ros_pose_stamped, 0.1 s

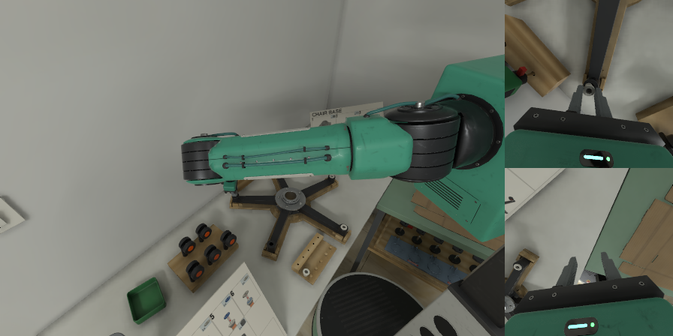R 452 -207 167, 0 0 -100, -45 -89 1, 47. L 567 507 94, 21 -9 -97, -89 38 -23, 23. Base. Camera -168 610 852, 74 -19 -65, -30 -95 -5
right_pose: {position: {x: 0.4522, y: -0.2067, z: 0.1671}, orientation: {x: 0.972, y: -0.234, z: -0.001, w: 0.002}}
right_gripper: {position: 0.0472}
left_pose: {position: {x: 0.5670, y: 0.5068, z: 0.0936}, orientation: {x: -0.547, y: 0.829, z: -0.099, w: 0.063}}
left_gripper: {position: 0.0226}
base: {forward: 0.0000, left: 0.0000, turn_left: 0.000}

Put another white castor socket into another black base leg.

right_pose: {position: {x: 0.4524, y: -0.2067, z: 0.1670}, orientation: {x: 0.972, y: -0.234, z: -0.002, w: 0.002}}
left_pose: {position: {x: 0.5640, y: 0.5082, z: 0.0922}, orientation: {x: -0.547, y: 0.829, z: -0.099, w: 0.063}}
left_gripper: {position: 0.0000}
